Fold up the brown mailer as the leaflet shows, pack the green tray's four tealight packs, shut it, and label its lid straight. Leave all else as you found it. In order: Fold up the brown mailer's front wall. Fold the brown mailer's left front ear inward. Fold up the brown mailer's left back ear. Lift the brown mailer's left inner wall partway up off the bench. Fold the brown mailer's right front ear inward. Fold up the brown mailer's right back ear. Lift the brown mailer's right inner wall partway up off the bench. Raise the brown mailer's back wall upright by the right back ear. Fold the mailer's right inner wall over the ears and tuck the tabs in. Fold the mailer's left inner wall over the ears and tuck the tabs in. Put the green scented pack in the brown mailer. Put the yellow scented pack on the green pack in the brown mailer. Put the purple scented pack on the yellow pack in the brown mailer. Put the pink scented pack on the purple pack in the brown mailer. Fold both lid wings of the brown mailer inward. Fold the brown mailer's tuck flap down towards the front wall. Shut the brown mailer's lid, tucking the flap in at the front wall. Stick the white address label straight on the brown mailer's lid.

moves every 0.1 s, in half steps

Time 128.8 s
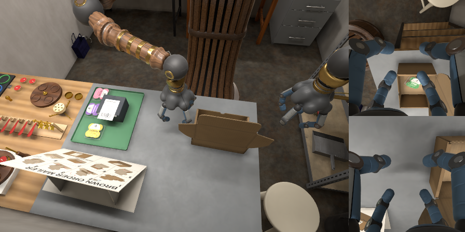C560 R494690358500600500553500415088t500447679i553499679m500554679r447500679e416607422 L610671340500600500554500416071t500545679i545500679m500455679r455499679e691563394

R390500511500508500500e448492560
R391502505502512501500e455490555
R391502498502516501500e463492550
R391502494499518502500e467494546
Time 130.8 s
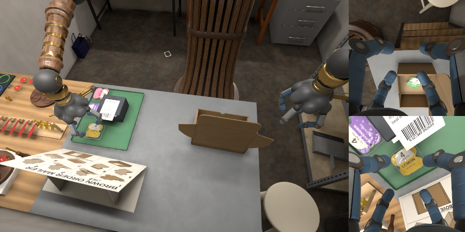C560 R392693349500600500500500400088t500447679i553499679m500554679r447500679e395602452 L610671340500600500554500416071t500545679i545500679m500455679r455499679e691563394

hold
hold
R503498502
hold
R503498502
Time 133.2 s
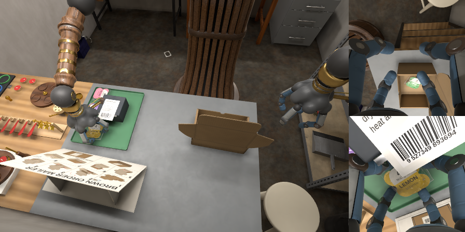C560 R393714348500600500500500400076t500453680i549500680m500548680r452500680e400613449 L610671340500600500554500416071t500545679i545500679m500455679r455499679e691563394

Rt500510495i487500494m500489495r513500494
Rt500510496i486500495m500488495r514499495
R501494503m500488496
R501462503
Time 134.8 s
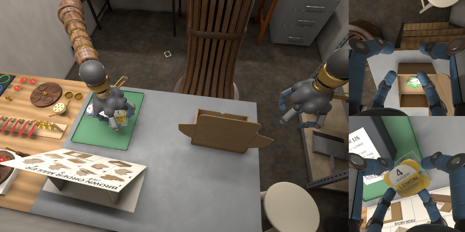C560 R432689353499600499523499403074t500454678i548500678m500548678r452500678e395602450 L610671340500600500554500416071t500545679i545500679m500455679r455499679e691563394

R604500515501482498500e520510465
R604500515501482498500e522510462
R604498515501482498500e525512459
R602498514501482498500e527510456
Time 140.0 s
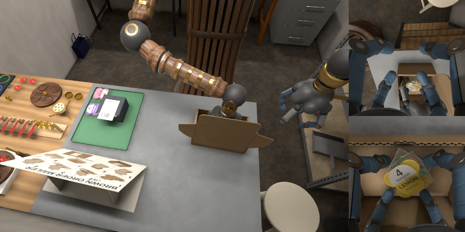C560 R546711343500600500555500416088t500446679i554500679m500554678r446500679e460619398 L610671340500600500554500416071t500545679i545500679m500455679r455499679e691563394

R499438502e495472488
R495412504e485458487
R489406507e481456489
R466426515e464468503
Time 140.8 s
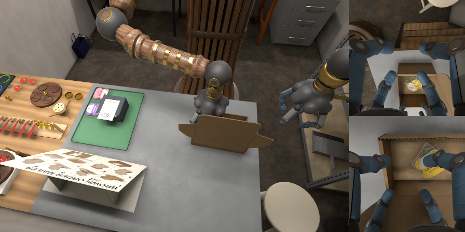C560 R527690349500600499555499416088t500446679i554500679m500554679r446500679e438609404 L610671340500600500554500416071t500545679i545500679m500455679r455499679e691563394

R399502532e429498547
R400502531503500502500e433494549
R398502530503500502500e436492551
R398502530505498503500e441492552
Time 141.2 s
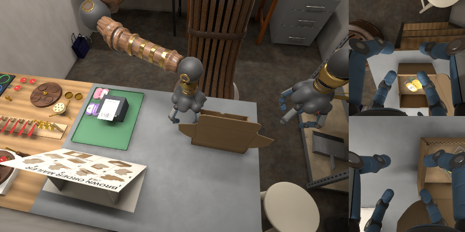C560 R508690355499600501555501416088t500446679i554500679m500554679r446500679e422607416 L610671340500600500554500416071t500545679i545500679m500455679r455499679e691563394

R398502530e443488553
R399500528503500502500
R396500529505500503500
R398502530
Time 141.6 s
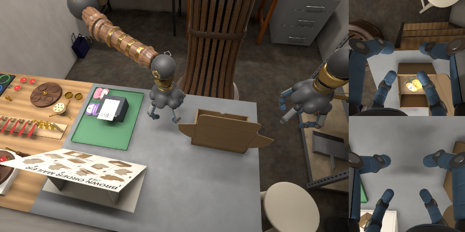C560 R485691361498600503556504417088t500446679i554500679m500554679r446500679e409605430 L610671340500600500554500416071t500545679i545500679m500455679r455499679e691563394

R401502529502498504500e457486556
R401502529502498504500e459476553
R398500530503500502500
R399500528503500502500
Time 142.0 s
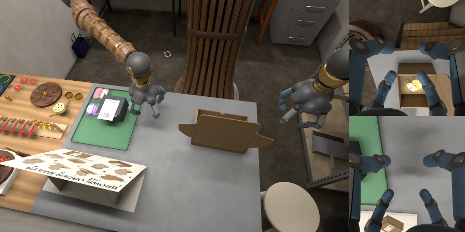C560 R460691368496600506556507418088t500446679i554500679m500554679r446500679e398602444 L610671340500600500554500416071t500545679i545500679m500455679r455499679e691563394

R399500528504500505500
R401502529e474482550
R401502529503498502500e476478546
R401500529503498502500e478480547
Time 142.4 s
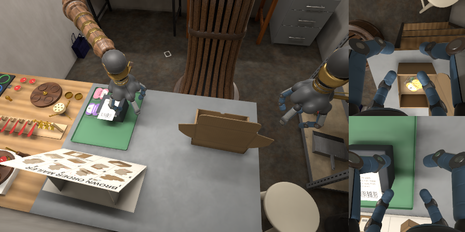C560 R440692373495600508557509418088t500446679i554500679m500554679r446500679e392598457 L610671340500600500554500416071t500545679i545500679m500455679r455499679e691563394

R401500529502500504500e482486545
R401502529502500504500e484488544
R401502529502498504500e487488539
R401500529502498504500e489488535
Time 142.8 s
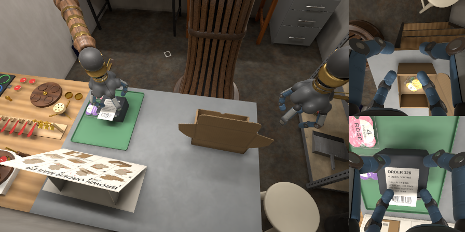C560 R415693380493599510558513419088t500446679i554500679m500554679r446500679e387594469 L610670340500600500554500416071t500545679i545500679m500455679r455499679e691563394

R401500529502500504500e490488534
R401500529503500502500e492488526
R401500529503500502500e493488524
R401500529502498504500e494488522
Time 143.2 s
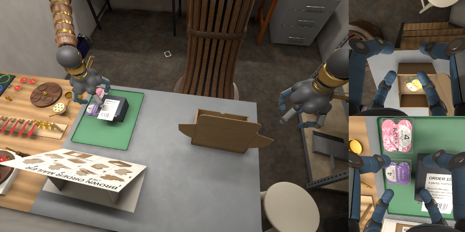C560 R393693386492599513558515420088t500446679i554500679m500554679r446500679e385592477 L610671340500600500554500416071t500545679i545500679m500455679r455499679e691563394

R403500530e495490520
R427500523501500503500e498494512
R465498513501500503500e500502500
hold
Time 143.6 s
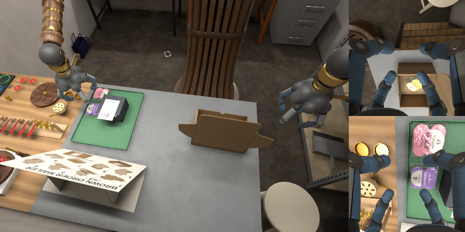C560 R377694391491599514558516420088t500446679i554500679m500554679r446500679e384590481 L609670340500600500554500416071t500545679i545500679m500455679r455499679e691563394

hold
hold
hold
R503498502
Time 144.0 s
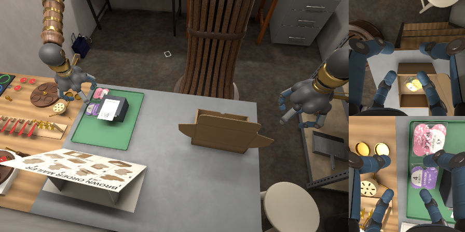C560 R377693391490599514558517421088t500446679i554500679m500554679r446500679e384590481 L610671340500600500554500416071t500545679i545500679m500455679r455499679e691563394

R505498503
hold
hold
hold
R506530501500502500500
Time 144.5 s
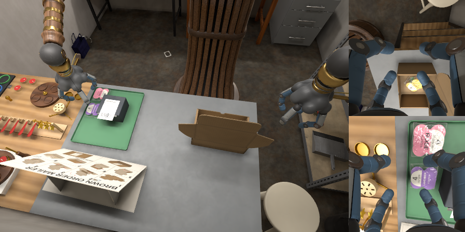C560 R377693391490599514558517421088t500446679i554500679m500554679r446500679e384590481 L610671340500600500554500416071t500545679i545500679m500455679r455499679e691563394

R511560501500504500500
R509560500
R504542500
R501532503e506516485
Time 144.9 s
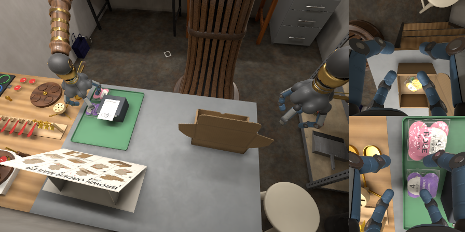C560 R379705391490599514557517420088t500446679i554500679m500554679r446500679e386598479 L609671340500600500554500416071t500545679i545500679m500455679r455499679e691563394

R502528504
R502514501
R500506500
R496504482
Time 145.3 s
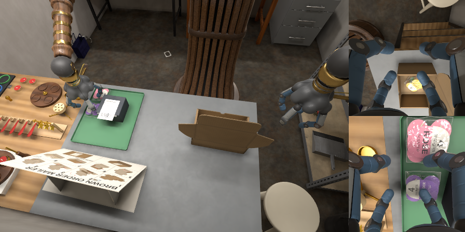C560 R379709391490599513557516419085t500446679i554500679m500551678r446500679e387599478 L610671340500600500554500416071t500545679i545500679m500455679r455499679e691563394

R494504462m500504501
R494504450m499507502
R492502449
R494502450m498510503e517504438
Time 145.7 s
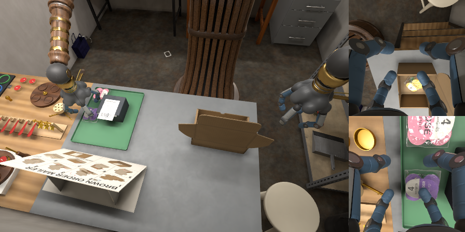C560 R377709381491599514557516419082t500446679i554500679m501548677r446500679e389601469 L610671340500600500554500416071t500545679i545500679m500455679r455499679e691563394

R494502450m498511503e518502436
R494502450m497512503
R493502455m497513504
R495502472m497513504
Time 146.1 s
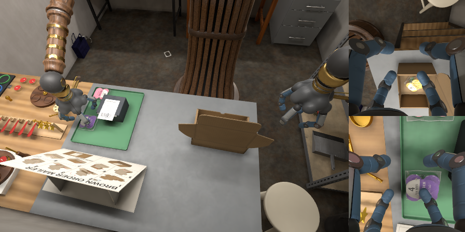C560 R375709370491599514557516420084t500446679i554500679m501550677r446500679e392601458 L610671340500600500554500416071t500545679i545500679m500455679r455499679e691563394

R499496490m498513504
R500466500m498513503
R502432501501502503500e491462500
R505422498499512502500m500498499e491458500
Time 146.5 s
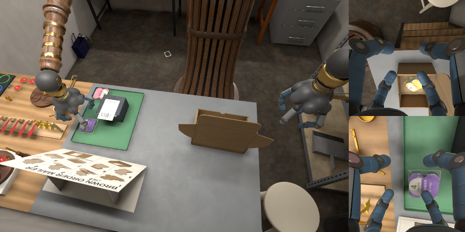C560 R375702369490599514556517419097t500446679i554500679m499562681r446500679e391597458 L609671339500600500554500416071t500545679i545500679m500455679r455499679e691563394

R507434495497522501500m501492498e495470497
R509462492495530502500
R511484488492536502500m501495499
R512498486493536501500
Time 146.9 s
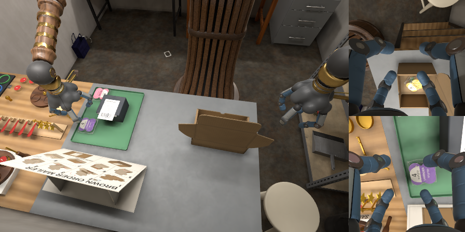C560 R377693366491599511537514408089t500446679i554500679m500555679r446500679e390594459 L610671340500600500554500416071t500545679i545500679m500455679r455499679e691563394

R511502488493536501500
R511504488492536502500m500499500e506512490
R511504488492536502500e506510494
R511502488492536502500e506510494
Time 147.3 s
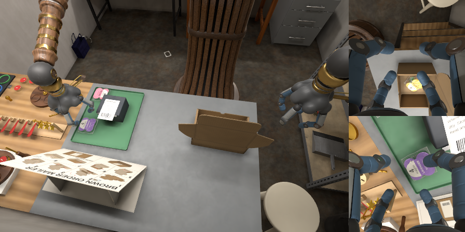C560 R379694363493599508510509401088t500446679i554500679m500554679r446500679e391596459 L610670340500600500554500416071t500545679i545500679m500455679r455499679e691563394

R510504490492536502500e505510496
R511504488492536502500
R511504488492536502500
R511502488492536502500
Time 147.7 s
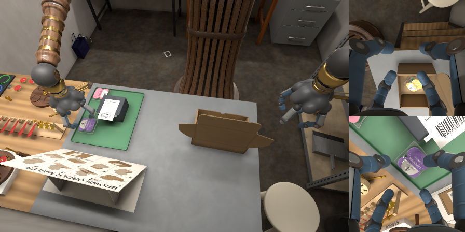C560 R381695360493600504482503402088t500446679i554500679m500554679r446500679e391598459 L610671340500600500554500416071t500545679i545500679m500455679r455499679e691563394

R510502490492534502500
R509502496495520502500
R504500500497506501500
hold
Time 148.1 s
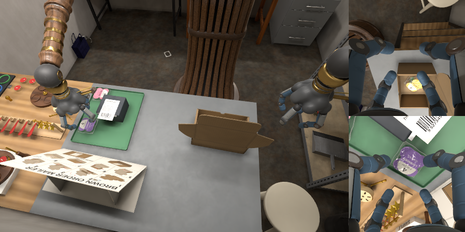C560 R382696358492600501466498406088t500446679i554500679m500554679r446500679e391601459 L610671340500600500554500416071t500545679i545500679m500455679r455499679e691563394

hold
R504526498501498498500
R505556496499496497500e516530479
R505568496e518534480
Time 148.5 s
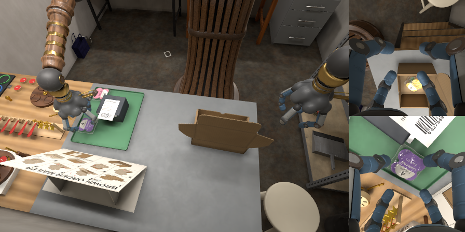C560 R383702357494600501467499406088t500446679i554500679m500554679r446500679e393604458 L610671340500600500554500416071t500545679i545500679m500455679r455499679e691563394

R502560501e516530479
R503548502e516528484
R501532503
R501516503
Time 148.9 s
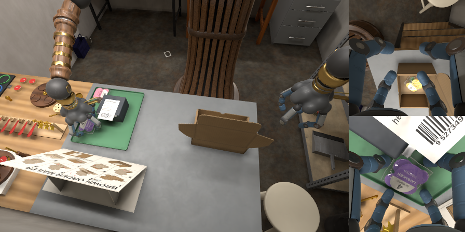C560 R383713357494600501468499405088t500446679i554500679m500554679r447500678e396609456 L610671340500600500554500416071t500545679i545500679m500455679r455499679e691563394

hold
hold
hold
Rt500504499i498500500m500497499r501500501
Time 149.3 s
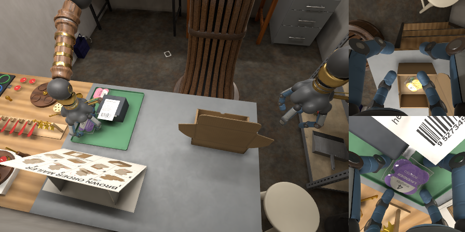C560 R383713357492600501467498405088t500446679i554500679m500554679r447500678e396610456 L610671340500600500554500416071t500545679i545500679m500455679r455499679e691563394

Rt500509500i492500500m500491500r507500501
Rt500512500i489500500m500488500r510501501
Rt500510500i489500500m500488500r511500500
Rt500501499i500500499m500497499r502500499
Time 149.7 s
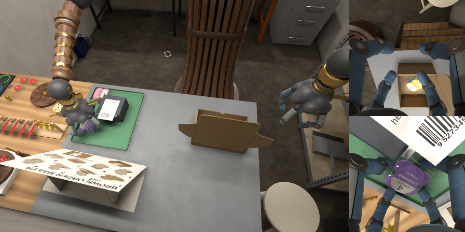C560 R383714357493600501468498405076t500453680i547500679m500549680r452500679e396610456 L610671340500600500554500416071t500545679i545500679m500455679r455499679e691563394

Rt500504497i496500498m500492496r507500497
Rt500508496i491500496m500486494r512500495
Rm499487495
R501492503r511500497
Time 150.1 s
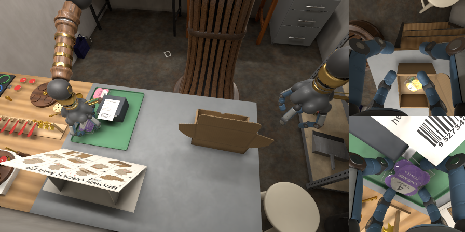C560 R383714357493600501468498405075t500453678i547500678m500548678r453500678e396610456 L610671340500600500554500416071t500545679i545500679m500455679r455499679e691563394

R501460503
R502424501
R502406501e483452502
R508410502500498500500e485450498
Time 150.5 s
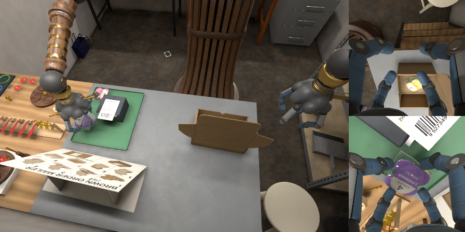C560 R383701357493600500468498405075t500453678i546500678m500548678r453499678e393603458 L610671340500600500554500416071t500545679i545500679m500455679r455499679e691563394

R535426504501490498500
R567448503501484498500
R593474502501478498500e500490491
R606490503501474498500e504498484
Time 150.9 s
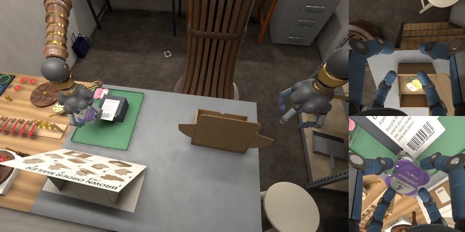C560 R396689358494600500478498402075t500453678i546500678m500548678r453499678e391597460 L610671340500600500554500416071t500545679i545500679m500455679r455499679e691563394

R610498505501474498500e507504479
R610498505502474497500e510506474
R610498505502472497500e512506470
R609498506502472497500e514506467
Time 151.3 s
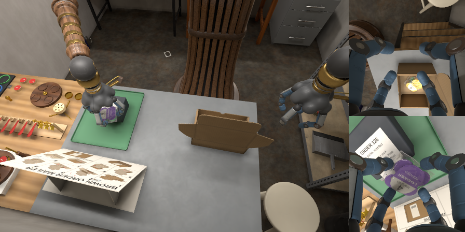C560 R420689358495600499499499400075t500453678i546500678m500548678r453499678e392598456 L610671340500600500554500416071t500545679i545500679m500455679r455499679e691563394

R610498505502474497500e517508461
R608498504502474497500e519506458
R610500505501474498500e523510455
R610500505499474497500m498488496e525508452
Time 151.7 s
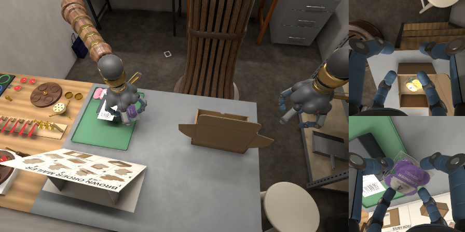C560 R444689359496600500519500402075t500453678i546500678m500548678r453499678e395599448 L610671340500600500554500416071t500545679i545500679m500455679r455499679e691563394

R610500505500474496500
R608498504502474497500
R608498504502474497500e538510441
R608498504501474498500e542508439
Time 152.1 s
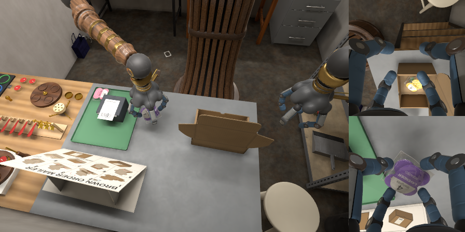C560 R465689359498600500536500407075t500453678i546500678m499548678r453499678e402601437 L610671340500600500554500416071t500545679i545500679m500455679r455499679e691563394

R608498499499478497500e544508438
R609498495499482497500e551510435
R606498491501486498500e559512432
R606498487501488498500e566512432
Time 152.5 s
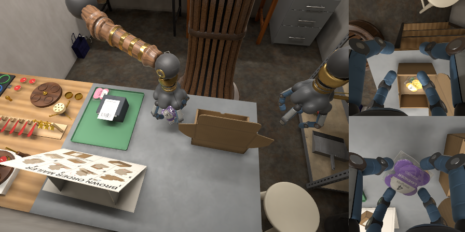C560 R492689358499600500552501414075t500453678i546500678m499548678r453499678e413602423 L610671340500600500554500416071t500545679i545500679m500455679r455499679e691563394

R607498482e571510432
R605498477i491499497r511502496e577512433
R604500474498498499500e582512436
R603500473e585508440
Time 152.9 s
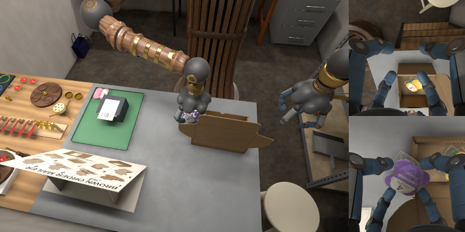C560 R516690353499600500555501416075t500453678i546500678m499548678r453499678e430604408 L610671339500600500554500416071t500545679i545500679m500455679r455499679e691563394

R603500473495500502500e590506443
R603500473494500503500e595504446
R604502471494500503500e603502448
R594504473493500505500e598500457
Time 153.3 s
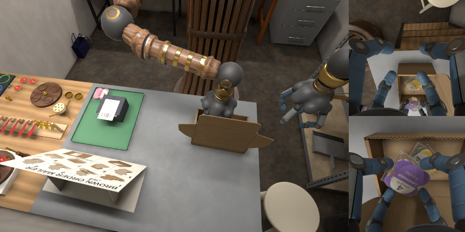C560 R539690346496600498555500416075t500453678i546500678m499548678r453499678e451605396 L610671340500600500554500416071t500545679i545500679m500455679r455499679e691563394

R557502484
hold
hold
hold
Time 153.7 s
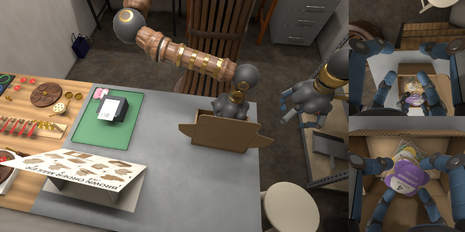C560 R547691344495600496555499416075t500453678i546500678m499548678r453499678e458605393 L610671340500600500554500416071t500545679i545500679m500455679r455499679e691563394

hold
hold
hold
R497498501
